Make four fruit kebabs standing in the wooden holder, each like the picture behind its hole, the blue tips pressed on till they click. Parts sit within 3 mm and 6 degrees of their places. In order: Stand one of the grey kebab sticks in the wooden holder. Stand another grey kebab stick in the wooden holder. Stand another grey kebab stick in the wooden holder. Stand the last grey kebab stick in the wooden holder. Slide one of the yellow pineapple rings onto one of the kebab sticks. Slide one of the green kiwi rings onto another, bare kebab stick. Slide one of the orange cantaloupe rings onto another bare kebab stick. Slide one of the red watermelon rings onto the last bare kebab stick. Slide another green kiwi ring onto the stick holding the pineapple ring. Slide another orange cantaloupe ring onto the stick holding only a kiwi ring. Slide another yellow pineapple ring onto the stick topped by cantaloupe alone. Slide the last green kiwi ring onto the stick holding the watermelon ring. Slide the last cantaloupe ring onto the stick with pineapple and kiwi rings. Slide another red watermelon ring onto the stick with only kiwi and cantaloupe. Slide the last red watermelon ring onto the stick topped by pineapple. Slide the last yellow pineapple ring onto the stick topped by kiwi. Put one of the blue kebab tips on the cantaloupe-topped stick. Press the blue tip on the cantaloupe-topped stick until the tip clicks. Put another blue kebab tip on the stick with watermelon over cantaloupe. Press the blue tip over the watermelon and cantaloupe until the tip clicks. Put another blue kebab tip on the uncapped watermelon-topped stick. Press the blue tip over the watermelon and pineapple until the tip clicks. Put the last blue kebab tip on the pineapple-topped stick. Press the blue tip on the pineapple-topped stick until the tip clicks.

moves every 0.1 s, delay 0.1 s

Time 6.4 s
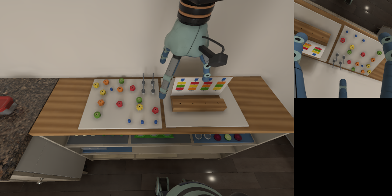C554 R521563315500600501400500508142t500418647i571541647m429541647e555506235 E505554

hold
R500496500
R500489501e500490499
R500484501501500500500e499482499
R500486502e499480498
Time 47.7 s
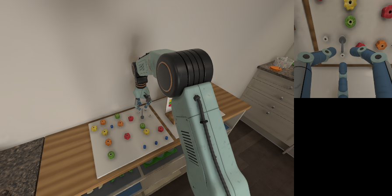C540 R491633391500600500400500506032t500476647i521512647m479512647e520537317 E473539

R501539500
R500542499
R500537500
R500528499
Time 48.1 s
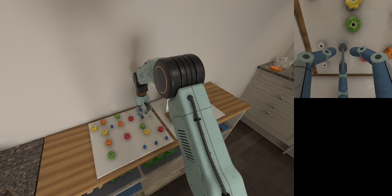C540 R491647391500600499400500506032t500476647i521512647m479512647e518541321 E473539

R500517500
R500508500
hold
hold
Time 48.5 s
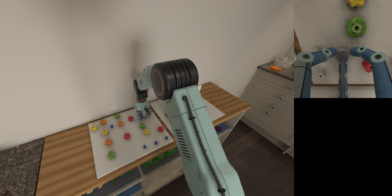C540 R491656391500600500400500506032t500476647i521512647m479512647e517545324 E473539

hold
Rt500505500i496498500m504498500
hold
Rt500505500i496497500m504498500
Rt500505500i496497500m504497500
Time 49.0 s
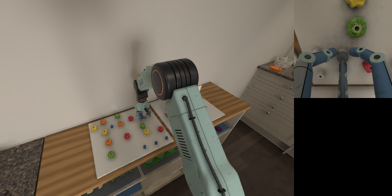C540 R491656391500600500400500506025t500480647i518511647m482510647e517545324 E473539

Rt500505500i496497500m504497500
Rt500499500i495498500m500499500
Rt500503498i496498498m504497498
Rt500507496i492496495m509495495
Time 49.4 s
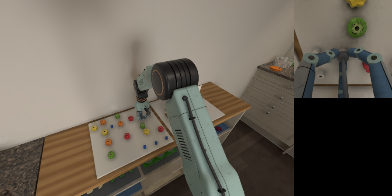C540 R491655391500600500400500506022t500481647i516509647m483509647e517545324 E473539

Ri493496496
hold
R500495500t500506498i494496497
R500488500
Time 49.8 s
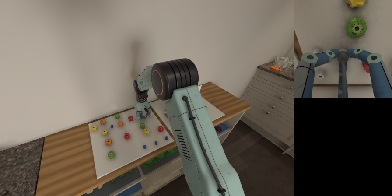C540 R491655391500600500400500506020t500483646i515509646m484509646e517544324 E473539

R500474500
R501458500
R510452494
R524460483
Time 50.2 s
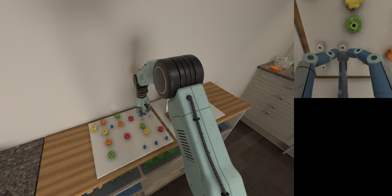C540 R492641390500600500400500506020t500483646i515509646m484509646e520537317 E473539

R536469477t500507497i492495496m509494496
R543474476t500508496i491494495m510494495
R546478478t500509496i490494494m511493494
R549479481i490494495
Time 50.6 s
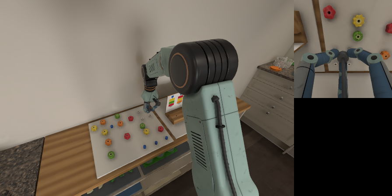C540 R508628381500600500400500506019t500483646i515508646m484509646e530525305 E473539

R550481487
R553483494
R552489504
R551495515
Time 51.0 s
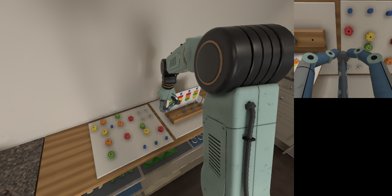C540 R531620376500600500400500506019t500483646i515508646m484509646e538521299 E473539

R543509524
R532526530
R519537527
R509541518
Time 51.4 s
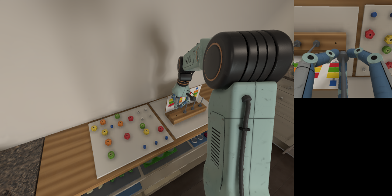C540 R547627386500600499400500506019t500483646i515508646m484509646e543528311 E473539

R503535509
R500524503
R500513501501500500500t500507497i492495496m509494496
R500505500t500506498i494496497m507495497
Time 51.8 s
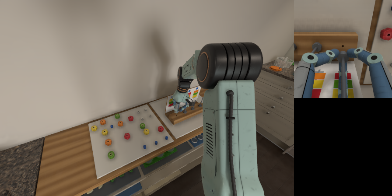C540 R549639390500600499400500506019t500483646i515508646m484509646e543532316 E473539

hold
hold
hold
R500502500499500500500
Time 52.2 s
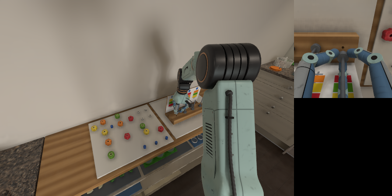C540 R549640390500600500400500505020t500483647i515509646m484509647e543532317 E473539

R500505500498500500500
R499506500498500500500
R499506500498500500500
R500506500
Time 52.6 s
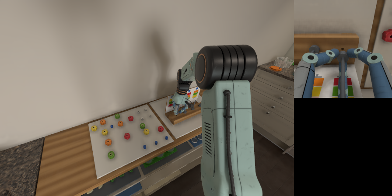C540 R549643390500600497400500506020t500483647i515509646m484509647e543534319 E473539

R500506500
R500505500
R500505500
R500506500
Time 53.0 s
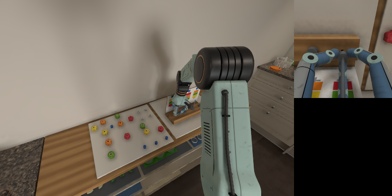C540 R549645390500600497400500506020t500483647i515509646m484509647e543535320 E473539

R500506500
R500506500
R500506500
R500505500
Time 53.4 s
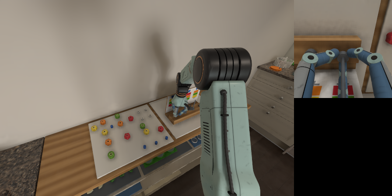C540 R549648390500600497400500506020t500483647i515509646m484509647e544536321 E473539

R500505500
hold
hold
Ri495496497m508496496
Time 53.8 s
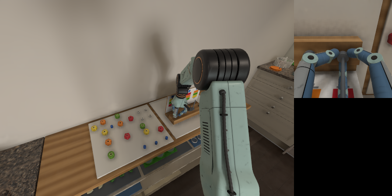C540 R549649390500600497400500505020t500482647i515509646m484509647e544537322 E473539

Rt500503499i498498499m504498499
R500499500t500499500i500501500m499500500
Rt500497500i502501500m498501500
R500498500t500496500i503502500m496502500
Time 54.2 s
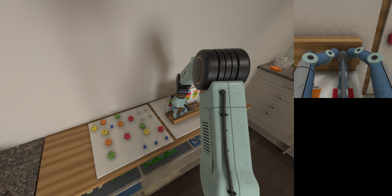C540 R549649390500600497400500506023t500481647i516509646m483510647e544537322 E473539

R500493500t500489500i510505500m491505500
R500486500t500491500i508505500m492505500
R500471500m495503500
R500456500500501500500
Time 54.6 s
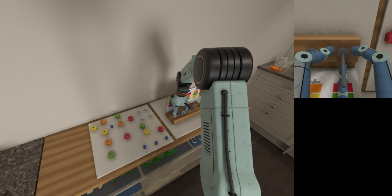C540 R549642390500600497400500505041t500471647i525514646m475514647e543534318 E473539

R499450499500503500500
R496455495500507500500
R486472482500511500500
R474492469500513499500
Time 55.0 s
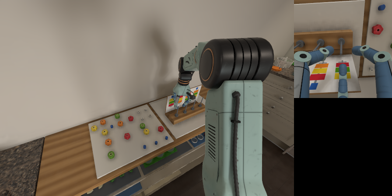C540 R546624387500600498401500516042t500471647i525514646m475514647e542527309 E473539

R466506466500515499500
R464513469500516500500
R464518474500517500500
R463519477500517500500
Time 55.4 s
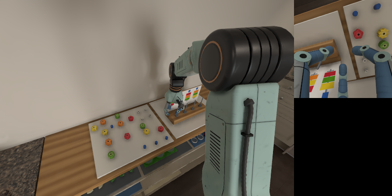C540 R531629373500600498408501539042t500471647i525515646m475514647e537522300 E473539

R460521480500517500500
R459522484501517500500
R458523488501516500500
R458523490500515500500
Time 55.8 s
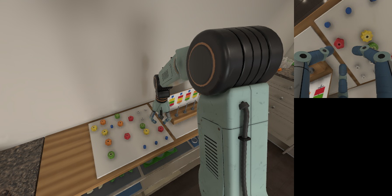C540 R513638366501600500420501560042t500471647i525515646m475514647e530523300 E473539

R462523494500513501500
R468521498500511501500
R480516500501507501500
R489511500501504501500
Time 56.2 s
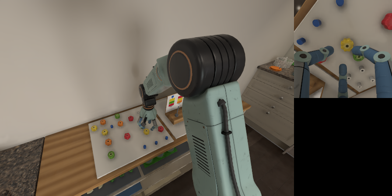C540 R499647365500600500431500572042t500471647i525515646m475514647e524527305 E473539

R496506500
hold
R501500500500500500500
hold
R500501500
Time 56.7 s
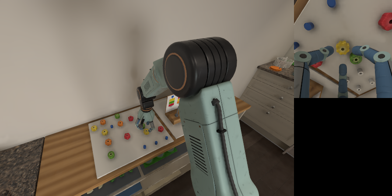C540 R498649365500600500432500574042t500471647i525515646m475514647e523527306 E473539

R500506501
R500513502
R500519502
R500521501
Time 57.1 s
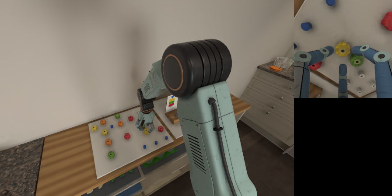C540 R498653365500600500432500573042t500471647i525515646m475514647e522529308 E473539

R501517500
R501511499
R500506500
hold
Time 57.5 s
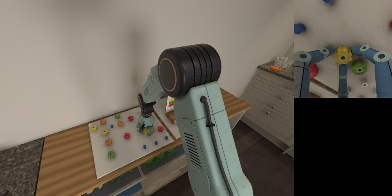C540 R498659365500600500432500573042t500471647i525515646m475514647e520532312 E473539

R500500500
hold
Rt500506500i496498501m505497500
hold
Rt500506500i496498500m505497500
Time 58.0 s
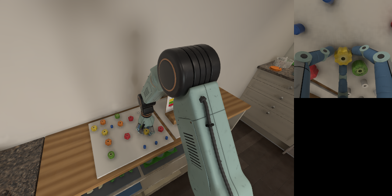C540 R498659365500600500432500573035t500475647i523513647m478512647e520532312 E473539

Rt500506500i495497500m505497500
Rt500503500i495497500m505497500
Rt500503498i495497498m505498498
Rt500506496i491495495m509495495
Rt500510495i488493493m512494493
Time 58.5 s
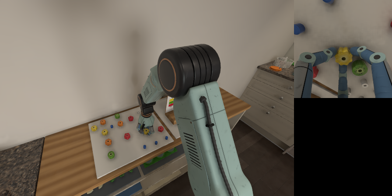C540 R498659365500600500432500573030t500477647i521512648m480511647e520532312 E473539

R500499500m511494494
R500492500500499500500t500509497i489494495
R502482501500498500500
R509468505500496500500t500508497
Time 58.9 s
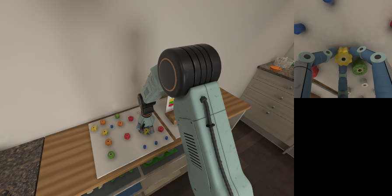C540 R499657365500600500431500573029t500478646i520512646m481510646e521530310 E473539

R517456509500493500500
R527455514500491500500
R534461517499491500500
R539468520499490500500
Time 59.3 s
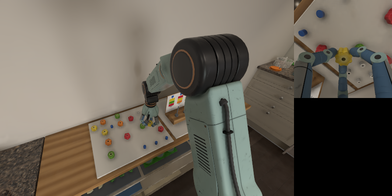C540 R508639370500600501424499565029t500478646i520512646m481510646e529524303 E473539

R543472523500490500500
R545477523500490499500
R546480523500489499500
R547483524500489500500
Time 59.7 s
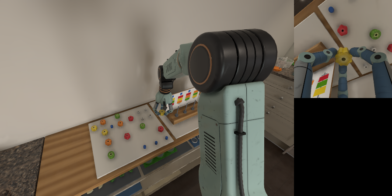C540 R527628379500600500415500552029t500478646i520512646m481510646e536524304 E473539

R548485525500489500500i490493496
R549487525501489499500
R548488525501489499500
R549489524500489500500
